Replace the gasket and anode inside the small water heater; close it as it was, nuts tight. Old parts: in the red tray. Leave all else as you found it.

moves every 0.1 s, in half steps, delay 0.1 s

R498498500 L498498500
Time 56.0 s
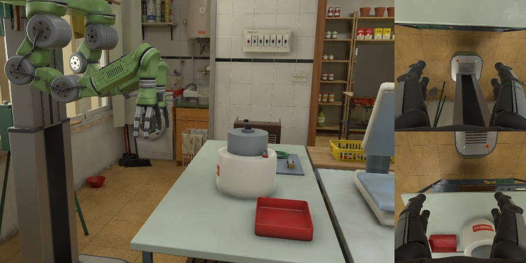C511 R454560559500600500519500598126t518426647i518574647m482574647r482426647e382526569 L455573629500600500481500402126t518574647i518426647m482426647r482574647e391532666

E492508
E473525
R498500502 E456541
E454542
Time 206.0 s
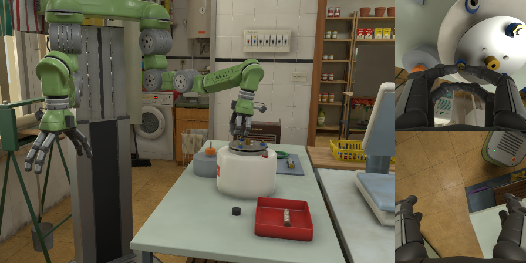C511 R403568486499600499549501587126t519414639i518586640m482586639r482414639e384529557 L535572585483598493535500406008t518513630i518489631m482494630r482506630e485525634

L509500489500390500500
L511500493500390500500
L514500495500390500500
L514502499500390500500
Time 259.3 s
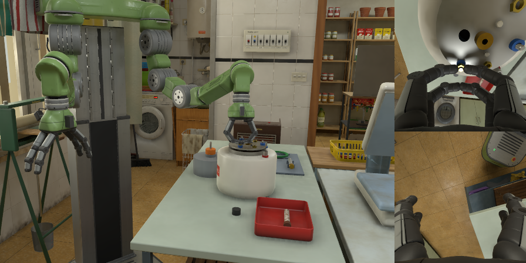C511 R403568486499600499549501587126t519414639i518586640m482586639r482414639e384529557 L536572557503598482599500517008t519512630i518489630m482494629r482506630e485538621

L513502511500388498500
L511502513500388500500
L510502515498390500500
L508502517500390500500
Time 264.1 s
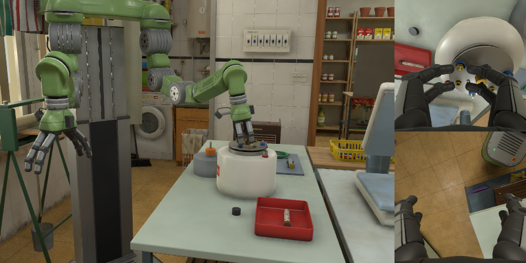C511 R403568486499600499549501587126t519414639i518586640m482586639r482414639e384529557 L540573560519598497517500599020t519518630i518482631m482483630r482518630e482534621

L493498491500608498500
L489500493500610500500
L487498493500610500500
L485498495500610500500
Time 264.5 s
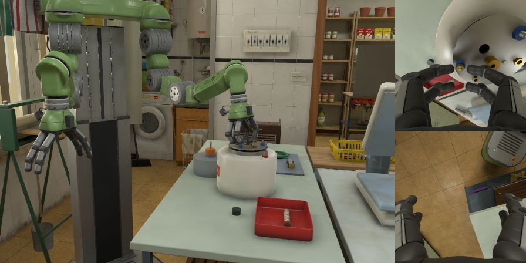C511 R403568486499600499549501587126t519414639i518586640m482586639r482414639e384529557 L538573558511598485583500555020t519518630i518482631m482483630r482518630e482533623

L486498499500610500500
L484498502500610500500
L484500506500610500500
L487498507500610500500
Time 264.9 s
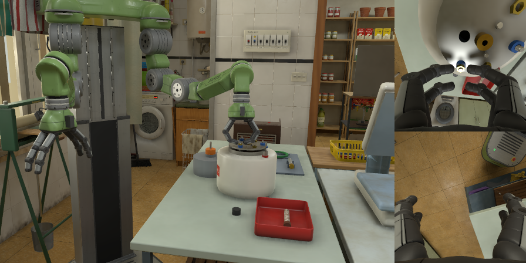C511 R403568486499600499549501587126t519414639i518586640m482586639r482414639e384529557 L534573557496598482597500477020t519518630i518482631m482483630r482518630e485528623

L487498509500610500500
L487498513500610500500
L491498515500610500500
L494498517500612500500
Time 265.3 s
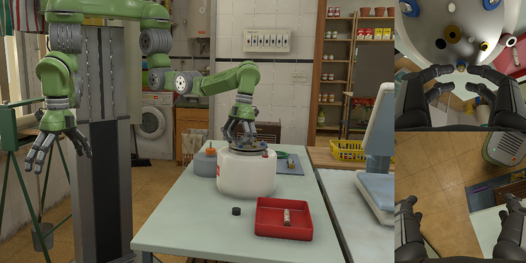C511 R404568486499600499549501587126t519414639i518586640m482586639r482414639e384529557 L532573559484598491551500414020t519518630i518482631m482483630r482518630e489520620

L496498517500610500500e512472479
L498498516500610500500e508486477
L502498516500606500500e506492479
L503498514500592500500e502494484
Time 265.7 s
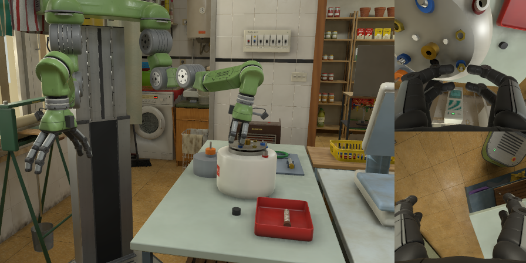C511 R404568486499600499549501587126t519414639i518586640m482586639r482414639e384530557 L531573562482598505472500404020t519518630i518482631m482483630r482518630e490515616

L503500512500570500500e501500488
L503498506500538500500
L500498504
hold
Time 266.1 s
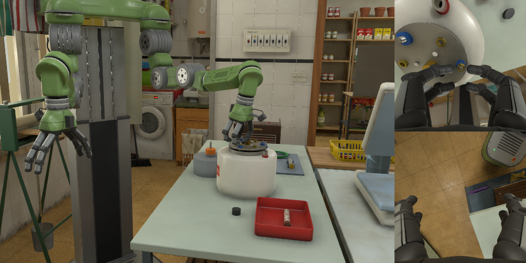C511 R403568486499600499549501587126t519414639i518586640m482586639r482414639e384530557 L532573564485598513436500424020t519518630i518482631m482483630r482518630e490515614

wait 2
Lt500499500i500501500
Lt500494500i500505500m500505500r500495500
hold
Li500505500r500495500
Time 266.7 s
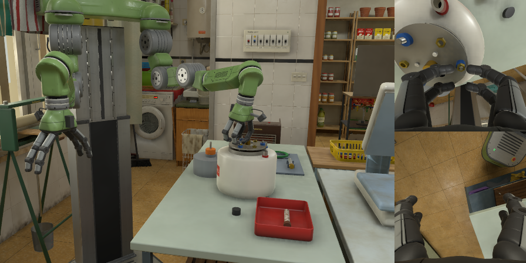C511 R403568486499600499549501587126t519414639i518586640m482586639r482414639e384530557 L532573564485598513436500423018t519516630i518483631m482483630r482517631e490515614

Lt500502500i500505500m500505500r500495500
Li500505500m500505500r500495500
Li500501500m500505500r500495500
Li500499499m500505500r500495500
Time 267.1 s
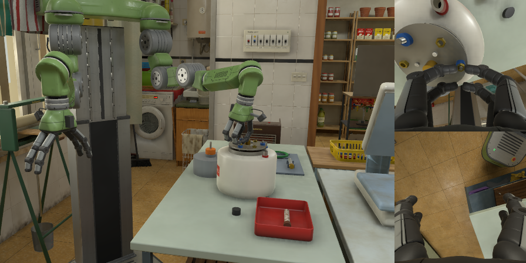C511 R403568486499600499549501587126t519414639i518586640m482586639r482414639e384530557 L532573564485598513436500423011t519515630i518489631m482490630r482510631e490515614

Lm500505500r500495500
Lt500498500i500503499m500501499r500499499
Lt500495498i500508497m500504497r500496497
Lt500494498i500509497m500505496r500495496
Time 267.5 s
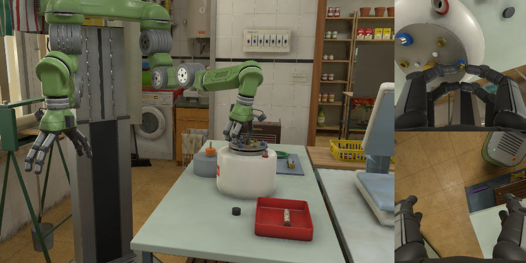C511 R404568486499600499549501587126t519414639i518586640m482586639r482414639e384530557 L532573564485598513436500423012t519515630i518488630m482493631r482507631e490515614

Li500507497
L496500500500486500500i500507497m500504498
L496500498500464500500
L493500495500436500500i500508496
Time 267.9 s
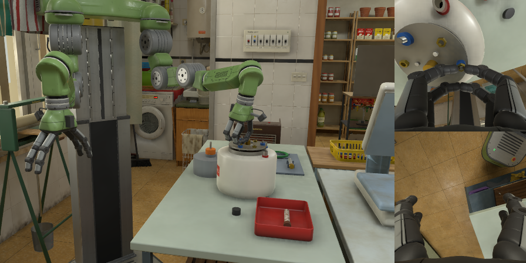C511 R403568486499600499549501587126t519414639i518586640m482586639r482414639e384530557 L532572564485598511442500419008t519513630i518489631m482494629r482506629e490516615

L493500491500410500500m500505498
L497500488500394500500
L499500488498390500500
L503500488500390500500
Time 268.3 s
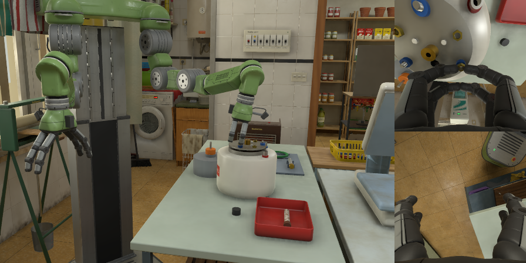C511 R403568486499600499549501587126t519414639i518586640m482586639r482414639e384530557 L531572561481598499505500400008t519513630i518489631m482494630r482506630e490525618

L505500489500390500500
L509500491500390500500
L511500493500390500500
L514500495500390500500
